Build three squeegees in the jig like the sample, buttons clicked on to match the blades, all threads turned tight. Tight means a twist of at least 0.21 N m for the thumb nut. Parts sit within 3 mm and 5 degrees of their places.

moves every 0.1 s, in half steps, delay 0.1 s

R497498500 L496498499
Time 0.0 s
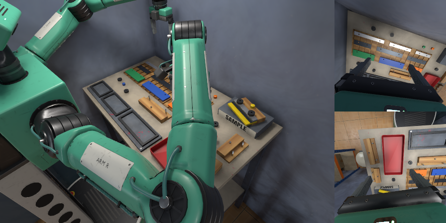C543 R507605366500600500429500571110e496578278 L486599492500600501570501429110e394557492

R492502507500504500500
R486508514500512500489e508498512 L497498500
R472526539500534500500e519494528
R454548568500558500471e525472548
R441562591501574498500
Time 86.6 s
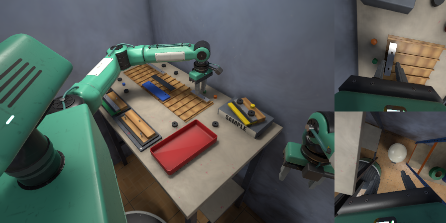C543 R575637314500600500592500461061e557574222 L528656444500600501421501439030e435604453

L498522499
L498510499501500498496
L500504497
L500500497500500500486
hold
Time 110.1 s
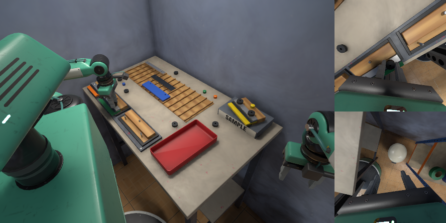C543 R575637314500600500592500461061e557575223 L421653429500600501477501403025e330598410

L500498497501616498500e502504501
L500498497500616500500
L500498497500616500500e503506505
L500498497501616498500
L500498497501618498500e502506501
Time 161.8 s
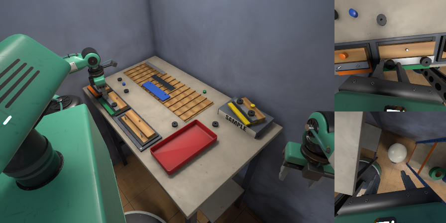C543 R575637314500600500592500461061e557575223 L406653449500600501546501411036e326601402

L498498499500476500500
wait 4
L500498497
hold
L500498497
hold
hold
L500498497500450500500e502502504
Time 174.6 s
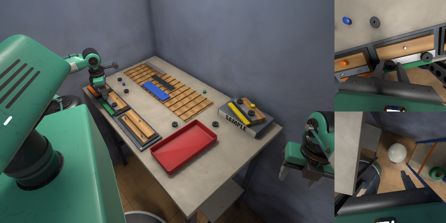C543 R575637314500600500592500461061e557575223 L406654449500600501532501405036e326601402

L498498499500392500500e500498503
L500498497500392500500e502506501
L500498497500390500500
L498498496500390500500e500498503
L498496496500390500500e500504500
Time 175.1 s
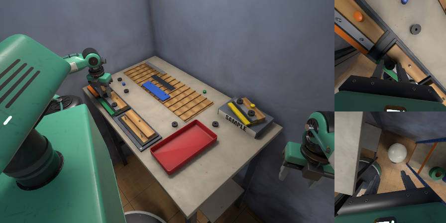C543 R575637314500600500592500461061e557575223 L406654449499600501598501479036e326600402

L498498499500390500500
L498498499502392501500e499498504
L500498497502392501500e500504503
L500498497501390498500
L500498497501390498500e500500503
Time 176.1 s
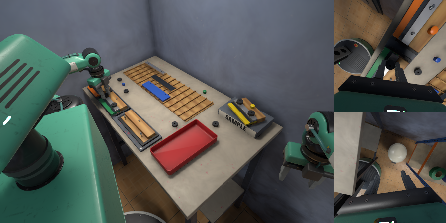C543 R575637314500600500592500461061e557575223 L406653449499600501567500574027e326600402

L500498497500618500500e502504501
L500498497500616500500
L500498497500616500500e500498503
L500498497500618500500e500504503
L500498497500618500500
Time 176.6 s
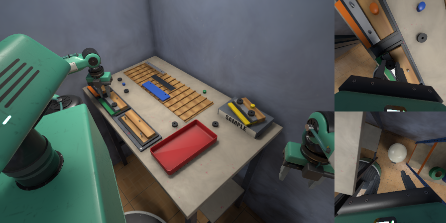C543 R575637314500600500592500461061e557575223 L406653449499600501596501473027e326601402

L500498497500616500500e500500503
L500498497500616500500e502504504
L500498497500616500500
L500498497500618500500e502500504
L500498497500618500500
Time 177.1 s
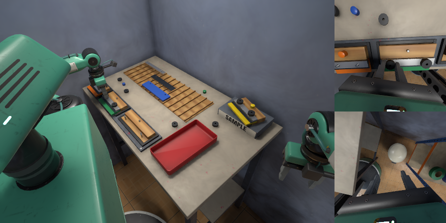C543 R575637314500600500592500461061e557575223 L406654449500600501520502402027e326600402

L500498497500616500500e501502506
L500498497500616500500e503504502
L500498497500618500500e502502504
L500498497500618500500e502500504
L500498497500616500500e502500504
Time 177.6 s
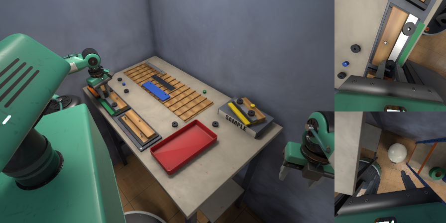C543 R575637314500600500592500461061e557575223 L406654449500600501422501438027e326601402

L498498499500610500500e503500502
L498498499500568500500
L498498499500524500500
L498498499500506500500
hold
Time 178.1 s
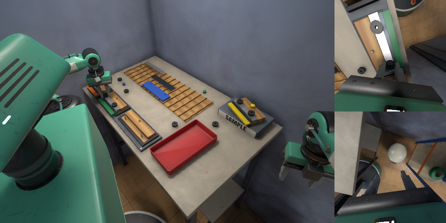C543 R575637314500600500592500461061e557574223 L406654449500600501401500484025e326600402

L498498499500502500510
hold
hold
L500498497
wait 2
L500496497
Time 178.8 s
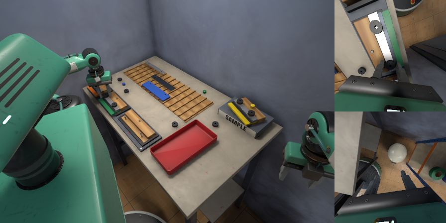C543 R575637314500600500592500461061e557574223 L406654449500600501401500485035e326600402

L500486497
L500474500
L508470509
L523470523500496500500e520502536
L547482553500488500500e542504569
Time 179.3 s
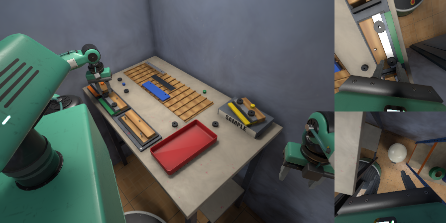C543 R575637314500600500592500461061e557574223 L407649450500600501401500485035e327600403

L572492580500482500500e563500594
L585498596502480501500e585494606
L590498599502480501497e590496599
L591498601503480500500e596500592
L591498601503478500500
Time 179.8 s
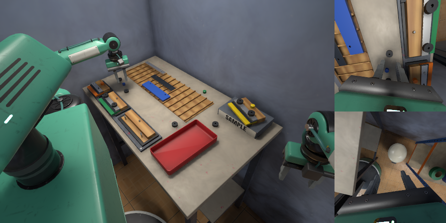C543 R575637314500600500592500461061e557574223 L431647477499600500406500466032e350599432

L590496602501478498500
L590496602501480498500
L592498603503480500500
L590498602503478500500
L587496597503478500500
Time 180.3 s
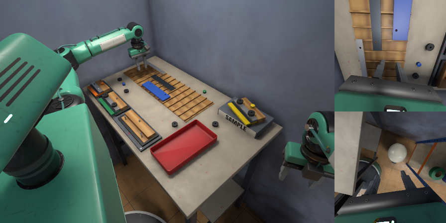C543 R575637314500600500592500461061e557574223 L456647506500600500414500448032e382600450

L580498589503482500500
L555508562503488500500
L528518535504492501500
L508522516
L500522503
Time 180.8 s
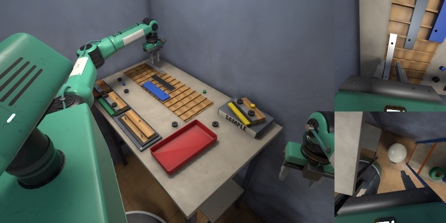C543 R575637314500600500592500461061e557574222 L469650520499600500420500439032e402601455

L498514499501500498500
hold
hold
hold
hold
L500510497
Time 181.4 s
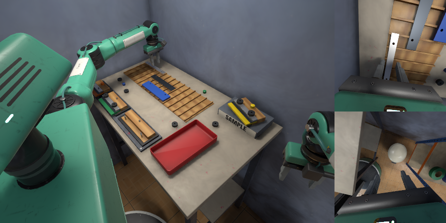C543 R575637314500600500592500461061e557574222 L469653521500600501420500439032e402602455

L500524497
L500530497
L500528497
L500520497
L497512498500500500494e506494502
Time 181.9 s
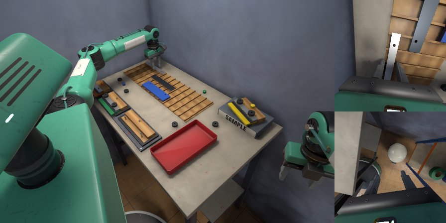C543 R575637314500600500592500461061e557574222 L469660521500600501420500439032e402604455

Le506496499
hold
hold
L500498497500500500486
hold
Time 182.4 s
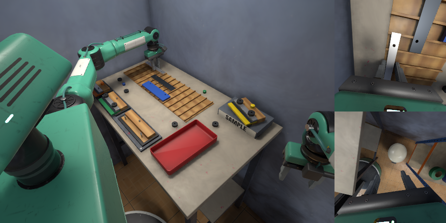C543 R575637314500600500592500461061e557574222 L469661521500600501420500439021e402603455

hold
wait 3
L500482497
L500462497
L499430494
L501410486
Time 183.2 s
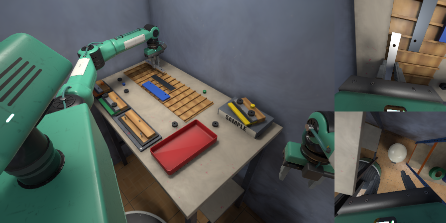C543 R575637314500600500592500461061e557574222 L469656521500600501420500439021e402602455

L509426456502506501500
L518458422500512500500
L525480392500514500500
L530490373498516499500
L533494362497518500500
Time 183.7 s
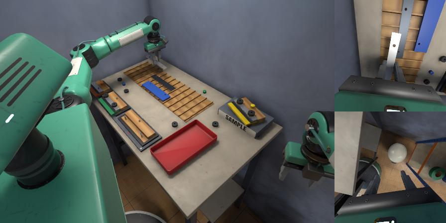C543 R575637314500600500592500461061e557574222 L474643502500600502416501446021e396600454

L531494361497520500500
L532494360497520500500
Re500502503 L531494361499518502500e506494502
L533496362500518500500
L534494361498518499500
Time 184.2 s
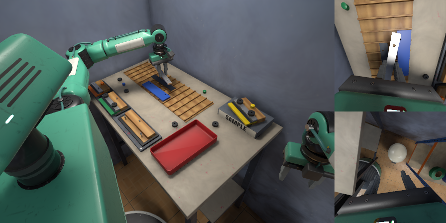C543 R575637314500600500592500461061e557574223 L484642462500600502407501463021e392600453

L532496360497518500500
L532494360497520500500
L531494361499520502500
L532494360499518502500e579494507
L534494361497518500500
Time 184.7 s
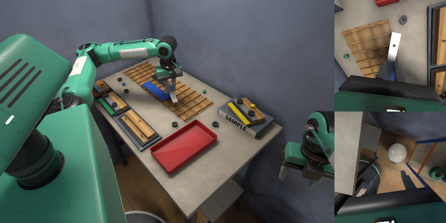C543 R575637314500600500592500461061e557574223 L493641426500600502402500480021e407599455

L534494361498520499500
L532496360500520500500
L532496360499518502500e626492486
L531494361499518502500e631490476
L530494363500518500500e635492465
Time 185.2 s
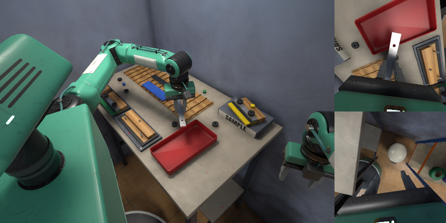C543 R575637314500600500592500461061e557574223 L503640389500600502400500498021e438597453

L531496361498518499500e638494451
L533496362498518499500e637492440
Re502504504 L531494364500518500500e633488426
L531496364500520500500e627490417
L531496364500520500500e620490404
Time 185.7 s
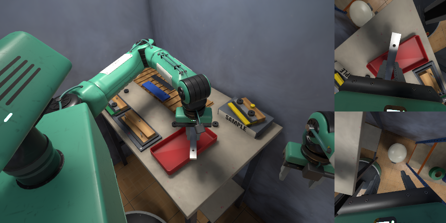C543 R575638314500600500592500461061e557574223 L511639355501600502401500513021e468595440

L532492367498518499500
L530494373498516499500
L527494386498516499500
L518496420498512499500
L509498456498506499500
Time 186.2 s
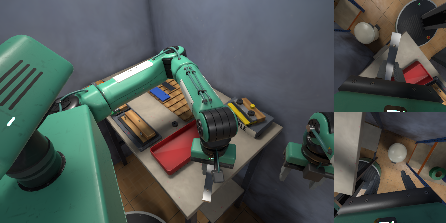C543 R575637313500600500592500461061e557574223 L520638322501600502404500529021e496592412

L504498485
hold
L499498502500500500500
hold
hold
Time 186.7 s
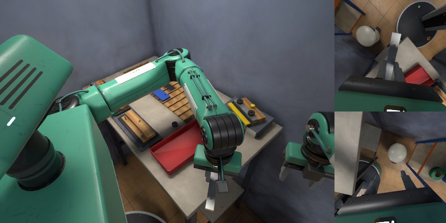C543 R575637313500600500592500461061e557574223 L521638318501600501405501531021e500592407

hold
L496498505
hold
hold
L496498502
hold
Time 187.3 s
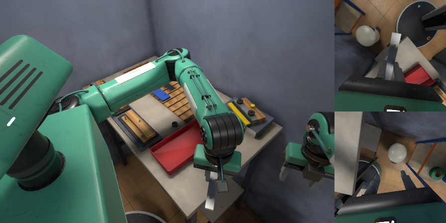C543 R575637313500600500592500461061e557574222 L521638318501600501405501531021e500592407

hold
B500500502
B500501509
B500501519
B500502529
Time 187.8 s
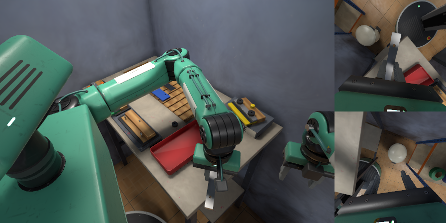C543 R575637315500600500592500462061e558574224 L520638319501600501405500530021e498592408

B500502538
B500503546
L497498500 B500503554
B500504562
B500504568
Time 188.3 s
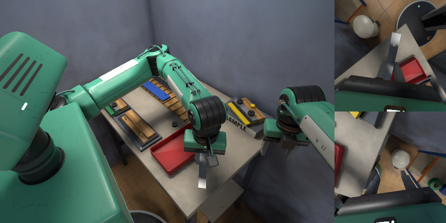C543 R568637343500600500598500479061e568574255 L513638338501600501401500512021e472592423

B500505572
B500505576
B500505579
B500505580
B500505580
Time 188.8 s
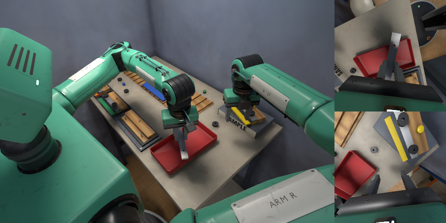C543 R549638381500600500600500504061e571574291 L497638362500600501401500487021e440592433

B500505578
B500505575
B500504571
B500504567
B500504561
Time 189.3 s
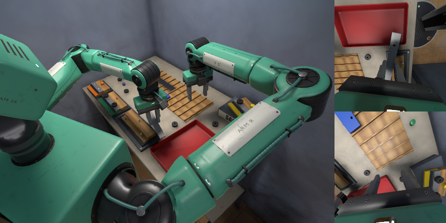C543 R513637418500600499594500535061e561574343 L470638384500600501410501457021e390592433

B500503553
B500503545
B500502537
B500502527
B500501517
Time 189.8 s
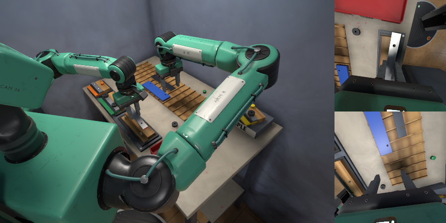C543 R488637434500600499586500551061e550574366 L452638392500600501419501441021e367592427

B500500507
hold
hold
hold
hold
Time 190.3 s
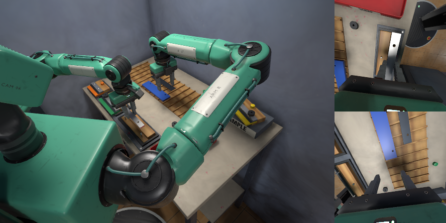C543 R486637435500600500585500553061e549574368 L450638393500600501420500440021e365592427

R492502507 L484498500
R485508522500498500500 L467498507
R469518549500494500500 L429498515
R453530575500490500500 L395496523
R443534588500488500500 L371496530
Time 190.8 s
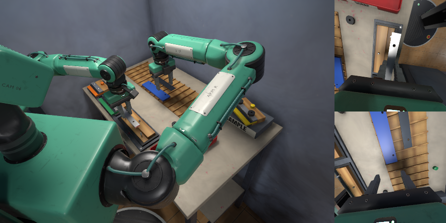C543 R483640441500600499584501555061e545576373 L443638395500600502420501440021e357593427

R447534583501490498500 L365496531
R465534554503494500500 L371496528e356510462
R483534528 L385496523500498500500e364506453
R497528510 L420496513e406504461
R500524500 L455498508
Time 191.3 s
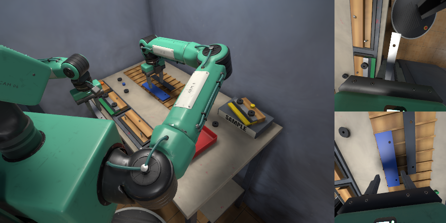C543 R471651459500600500580501560061e529584386 L406638403501600501421501439021e314596417

R504514498 L483498505
hold
hold
R500496497500498500500
hold
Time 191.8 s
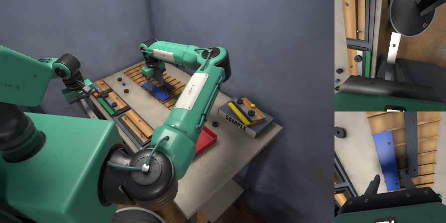C543 R472653459500600500580500560061e529585386 L402638404500600501421501439021e312596415

R500498497500500500500
hold
hold
R502498497 L502498497
R504498498 L505498497
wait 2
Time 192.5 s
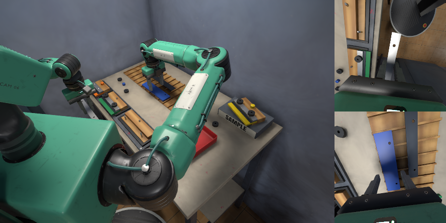C543 R472653459500600500579501561061e529585386 L403638404500600501421501439021e312596416

hold
R500510497
R498524499
R500530500
R501530498
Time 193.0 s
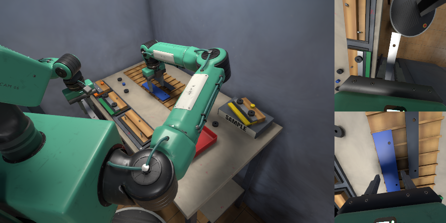C543 R472657459500600500579501561061e529587387 L403638404500600501421501439021e312596416

R500522497
R500512497502500501493
hold
R501500498500500500486
hold
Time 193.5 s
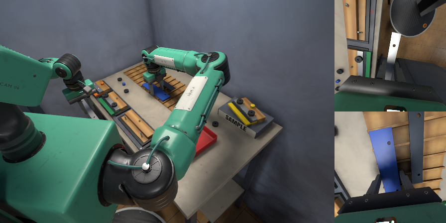C543 R472661459499600500579501561049e529589387 L403638404500600501421501439021e312596416

hold
hold
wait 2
R500482497
R501464496
R499438492 L500496497
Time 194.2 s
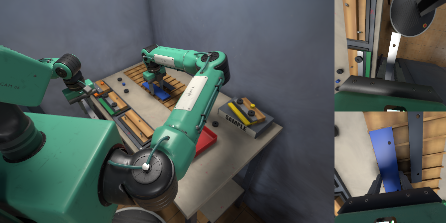C543 R472659459499600500579501561049e529589387 L403638404500600501421501439021e312596416

R495424481
R483440451e514458483
R471468418
R462488390
R457496377
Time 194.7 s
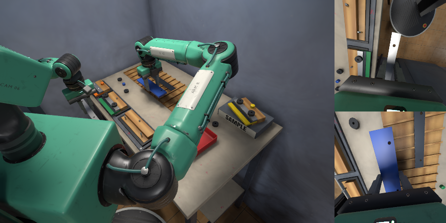C543 R467646446500600500579500561049e533579383 L403638404500600501421501439021e312596416

R455500370
R454500369
R452498370e510482487
R454498371e505480491
R454498374e494482498
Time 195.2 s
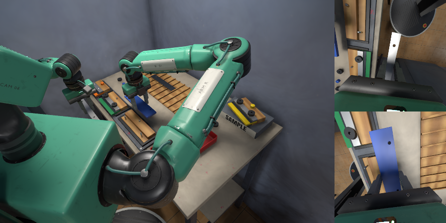C543 R454646408500600500579500561049e540573376 L403637404500600501421501439021e312596416

R458500385e486486504
R469504417e487492507
R481508449
R491512475
R497514490
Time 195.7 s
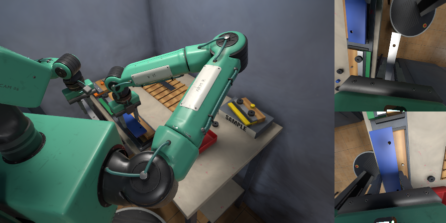C543 R448648389500600499579500561049e537571377 L403638404500600501421501439021e312596416

hold
hold
hold
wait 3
R498502499502500501500
R497504498
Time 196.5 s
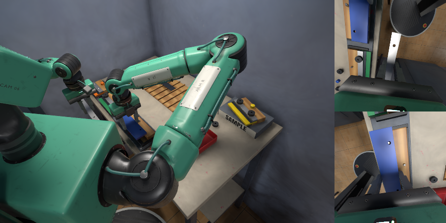C543 R447650389499600500579501561049e537572378 L403638404500600501421501439021e312596416

R498506496
R500508497
R500508497
R501508498
R501508498
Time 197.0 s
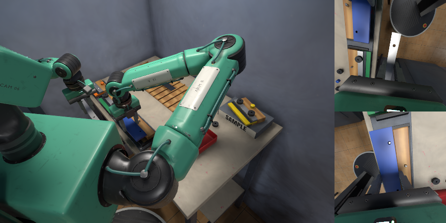C543 R447652389499600500579501561049e536573378 L403638404500600501421501439021e312596416

R500508497
hold
hold
hold
R501506498
R501514498
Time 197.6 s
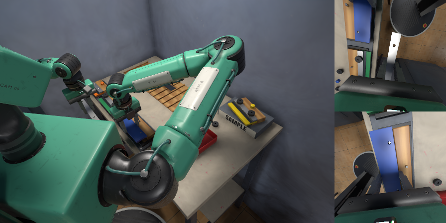C543 R447653389499600500579501561049e536574379 L403638404500600501421501439021e312596416

R501510498
R500502497500500500510
R500498497500500500509
hold
hold
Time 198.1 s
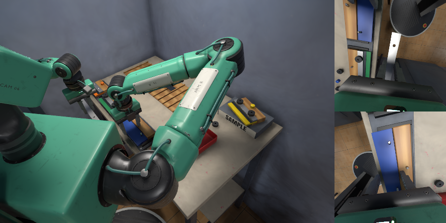C543 R447655389499600500579501561058e536575379 L403638404500600501421501439021e312596416

R501496498
R501486498
R502472501
R506462512
R512460533500500500497
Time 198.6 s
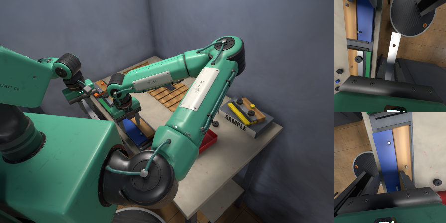C543 R447653389499600500579501561058e537574379 L403638404500600501421501439021e312596416

R526474570e514496488
R540492604500500500496e513508493
R549500621
R551500625501500498496
R552498628
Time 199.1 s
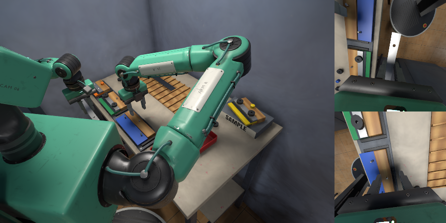C543 R456647414499600499579501561047e540575377 L403638404500600501421501439021e312596416

R549498628501500498496 L500498497
R549500628e472518526
R550498629e464518530
R550498629e454524535
R549500628e442528541
